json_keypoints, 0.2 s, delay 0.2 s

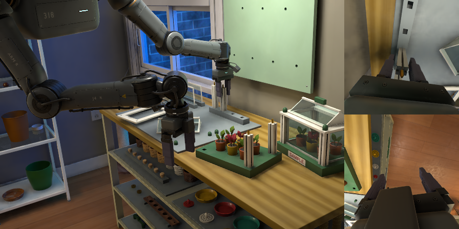R 463 22 176, 0 0 -100, 0 -100 0, 94. L 183 785 125, 0 0 -100, -40 -92 0, 41. Base. Camera 1068 -785 643, -58 75 -32, 80 59 -7
{"right": {"points": [463.0, 21.7, 296.4, 463.0, 78.7, 176.4, 463.1, -35.3, 176.4]}, "left": {"points": [183.4, 785.6, 245.3, 170.6, 757.3, 125.4, 195.3, 813.2, 125.1]}, "base": [0.0, 0.0, 0.000]}

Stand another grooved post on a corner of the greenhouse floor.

{"right": {"points": [462.9, 21.9, 296.3, 462.9, 78.9, 176.3, 462.9, -35.1, 176.3]}, "left": {"points": [183.2, 784.6, 220.0, 170.4, 757.0, 100.0, 195.0, 812.8, 100.0]}, "base": [0.0, 0.2, 0.000]}
